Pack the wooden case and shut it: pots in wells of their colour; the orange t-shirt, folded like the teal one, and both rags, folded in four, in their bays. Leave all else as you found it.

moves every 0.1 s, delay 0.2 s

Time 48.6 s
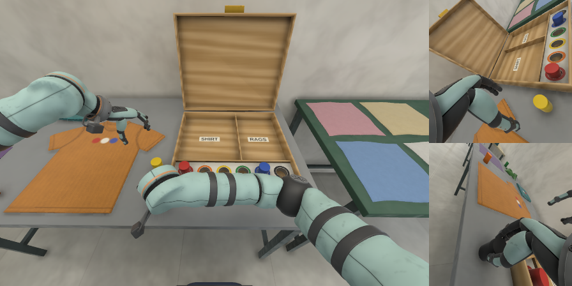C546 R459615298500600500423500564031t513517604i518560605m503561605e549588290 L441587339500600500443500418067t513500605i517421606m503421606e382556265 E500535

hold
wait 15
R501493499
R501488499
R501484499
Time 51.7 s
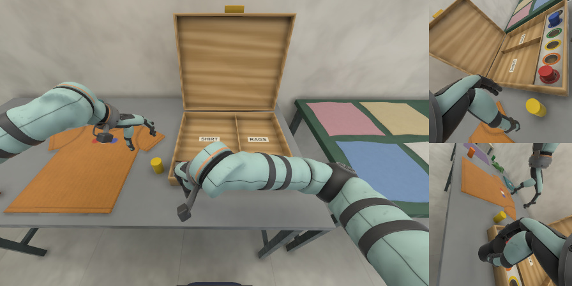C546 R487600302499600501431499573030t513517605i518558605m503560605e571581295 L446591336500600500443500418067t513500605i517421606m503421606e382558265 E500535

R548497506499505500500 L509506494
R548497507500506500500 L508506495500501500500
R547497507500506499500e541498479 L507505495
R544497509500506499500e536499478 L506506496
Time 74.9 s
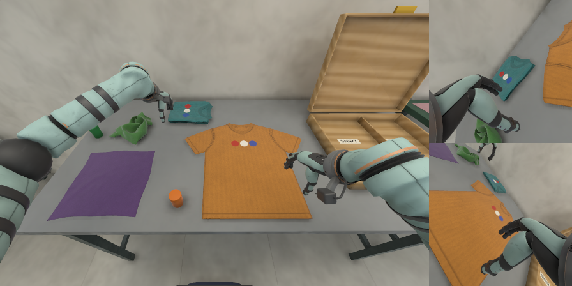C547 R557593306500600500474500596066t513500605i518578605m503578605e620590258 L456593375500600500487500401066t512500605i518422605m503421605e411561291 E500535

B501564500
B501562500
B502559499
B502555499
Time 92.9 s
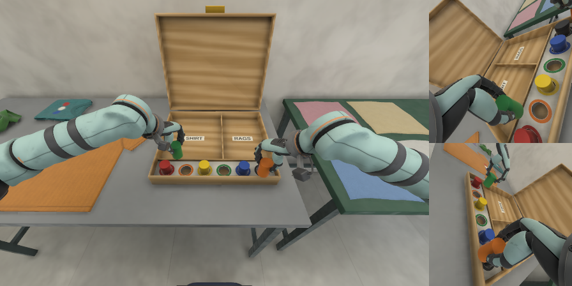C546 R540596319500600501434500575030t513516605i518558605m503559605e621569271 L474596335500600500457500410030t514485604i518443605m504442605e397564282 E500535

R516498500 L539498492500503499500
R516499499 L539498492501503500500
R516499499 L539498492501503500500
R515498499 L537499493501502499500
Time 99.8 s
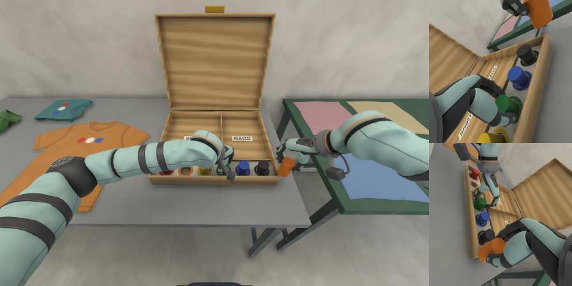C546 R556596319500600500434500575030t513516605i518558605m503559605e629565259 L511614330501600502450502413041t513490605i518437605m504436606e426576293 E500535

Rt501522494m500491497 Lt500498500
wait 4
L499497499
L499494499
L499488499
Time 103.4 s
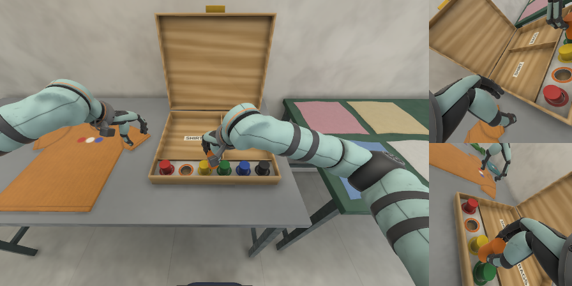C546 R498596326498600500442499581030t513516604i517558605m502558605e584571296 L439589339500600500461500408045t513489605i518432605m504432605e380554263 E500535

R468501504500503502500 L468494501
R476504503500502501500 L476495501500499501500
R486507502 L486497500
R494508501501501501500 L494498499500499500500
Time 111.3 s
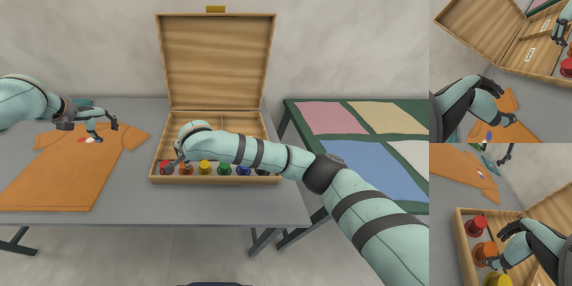C546 R477605329496600501448497585044t512511605i518567605m504568605e564576298 L418587340500600500465500406045t513489605i518432605m504432605e376549253 E500535

R536491498499502499500
R539492498
R540493498500502499500
R541492498500502499500
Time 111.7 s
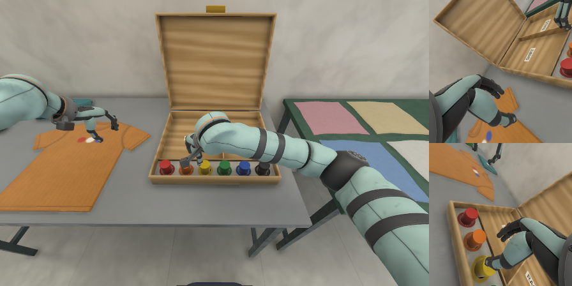C546 R489600329497600501449498586044t512511605i518567605m504568605e575574297 L418587340500600500465500406045t513489605i518432605m504432605e375549253 E500535

R541493498499502499500
R541493498
R542493498499502499500
R542492498
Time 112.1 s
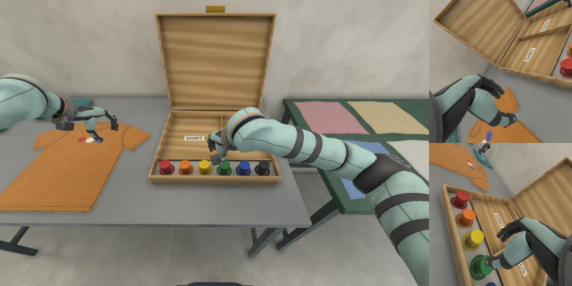C546 R507597329498600501452498587044t512511605i518567605m504568605e591572294 L418587340500600500465500406045t513489605i518432605m504432605e375549253 E500535

R541493498500502499500
R541493498500502499500
R540493498
R540493498499502499500
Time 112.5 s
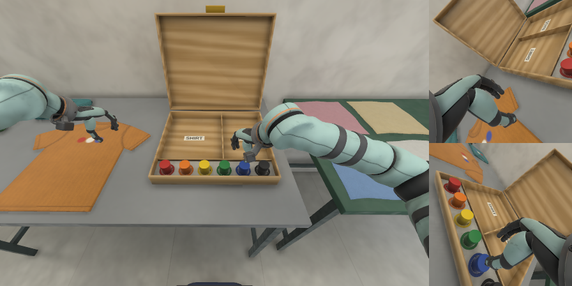C546 R525595329499600501454499589044t512511605i518567605m504568605e606568286 L417587340500600500465500406045t513489605i518432605m504432605e375549253 E500535

R540493498
R538493498500502499500e522494476
R534493498
R527494499500502500500
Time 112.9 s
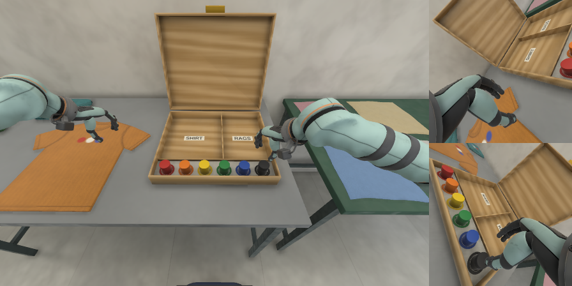C546 R542592328499600500456500590044t512511605i518567605m504568605e619564275 L417587341500600500465500406045t513489605i518432605m504432605e375549253 E500535

R519496499
R510497499
hold
hold
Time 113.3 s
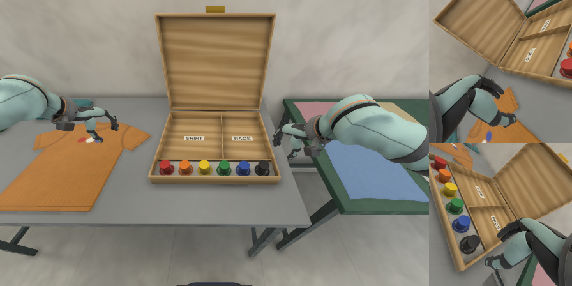C546 R554590328499600500458500591044t512511605i518567605m504568605e626561267 L417587341500600500465500406045t513489605i518432605m504432605e375549254 E500535

R500499499
hold
B500502500
B500506500
B500511500
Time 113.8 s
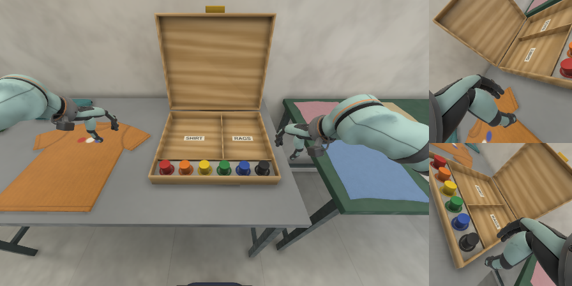C546 R555590328500600500458500591044t512511605i518567605m504568605e626561266 L417587341500600500465500406045t513489605i518432605m504432605e375549254 E500535

B500516500
B500521500
B501525500
B501528500
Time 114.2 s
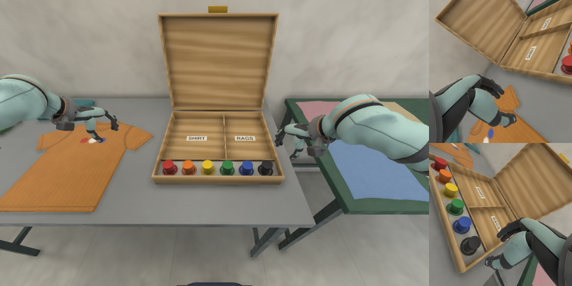C546 R555591328499600500458500591044t512511605i518567605m504568605e626561266 L417587341500600500465500406045t513489605i518432605m504432605e374549254 E500535

B500532500
B500537500
B501541499
B501545499
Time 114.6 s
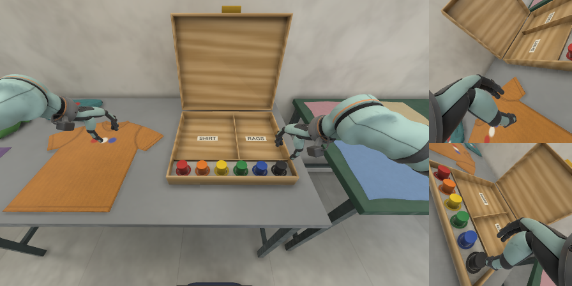C546 R555591328499600500458500591044t512511605i518567605m504568605e626561266 L417587341500600500465500406045t513489605i518432605m504432605e375549253 E500535

B501548500
B501551500
B501554500
B501558500
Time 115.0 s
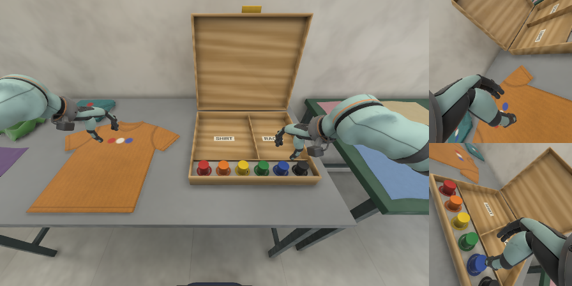C546 R555591328499600500458500591044t512511605i518567605m504568605e626561266 L417587341500600500465500406045t513489605i518432605m504432605e375549254 E500535

B501561500
B501563500
B501565500
B501567499
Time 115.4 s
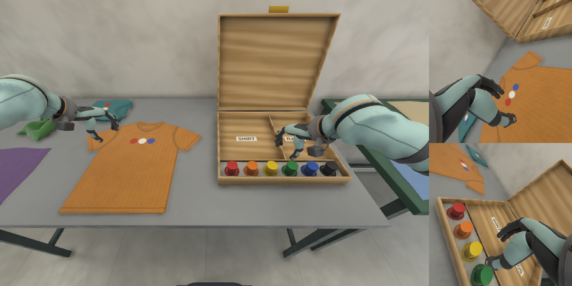C546 R555590328499600500458500591044t512511605i518567605m504568605e626561266 L417587341500600500465500406045t513489605i518432605m504432605e374549254 E500535

B501568499
B501570500
B501571500
B501572500
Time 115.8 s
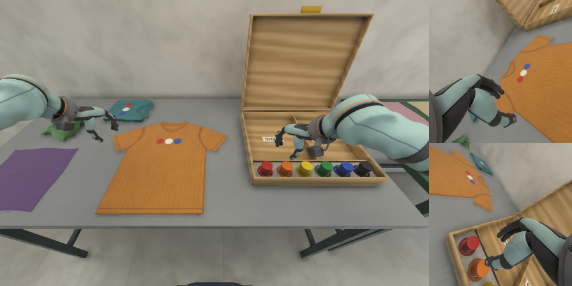C546 R555590328499600500458500591044t512511605i518567605m504568605e626561266 L417587341500600500465500406045t513489605i518432605m504432605e375549254 E500535

B501574500
B501574499
B501573499
B501573500
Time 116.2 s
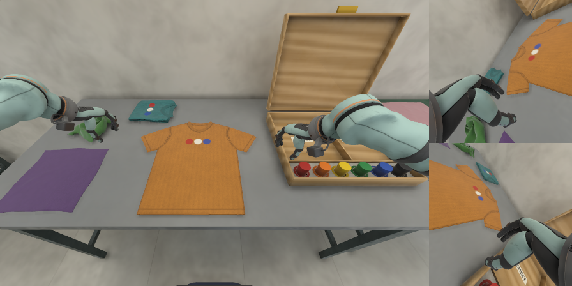C546 R555590328499600500458500591044t512511605i518567605m504568605e626561266 L417587341500600500465500406045t513489605i518432605m504432605e375549254 E500535

B501573500
B501572500
B501571500
B501570499
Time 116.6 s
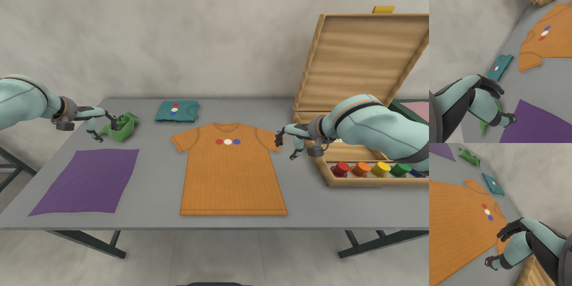C546 R555590328500600500458500591044t512511605i518567605m504568605e626561266 L417587341500600500465500406045t513489605i518432605m504432605e375549254 E500535

B501568499
B501566500
B501564500
B501562500
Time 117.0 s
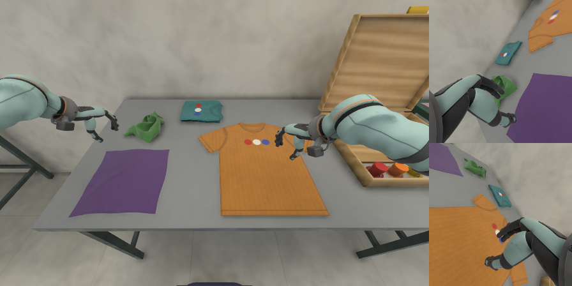C546 R556590328500600500458500591044t512511605i518567605m504568605e627561266 L418587341500600500465500406045t513489605i518432605m504432605e375549254 E500535

B501560500
B501557499
B501553499
R502499499500500500500 B501550500
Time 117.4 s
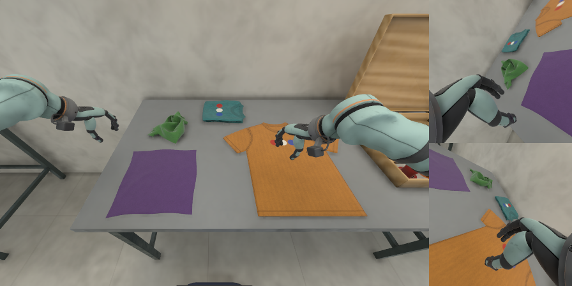C546 R555590328500600500458500591044t512511605i518567605m504568605e627561266 L417587341500600500465500406045t513489605i518432605m504432605e375549254 E500535

B500547500
B500543500
B501539500
B501535500
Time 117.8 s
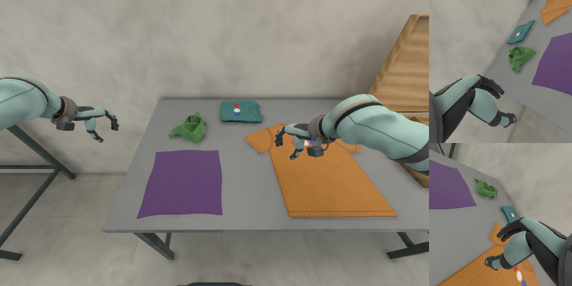C546 R556590328500600500458500591044t512511605i518567605m504568605e627560266 L418587341500600500465500406045t513489605i518432605m504432605e375549253 E500535

B500531500
B500527500
B501523500
B501519500
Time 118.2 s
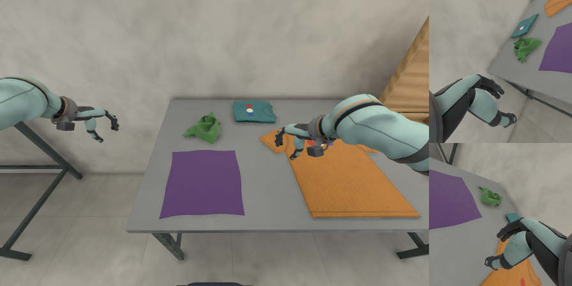C546 R556590328500600500458500591044t512511605i518567605m504568605e625561266 L418587341501600500465500406045t513489605i518432605m504432605e374549254 E500535

B500514500
B500509499
B500505500
hold
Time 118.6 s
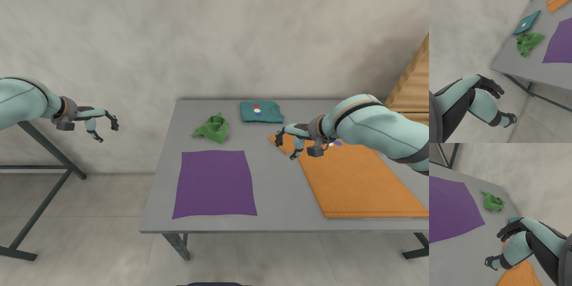C546 R556590328500600500458500591044t512511605i518567605m504568605e627560266 L418587341501600500465500406045t513489605i518432605m504432605e376549254 E500535

hold
hold
hold
hold
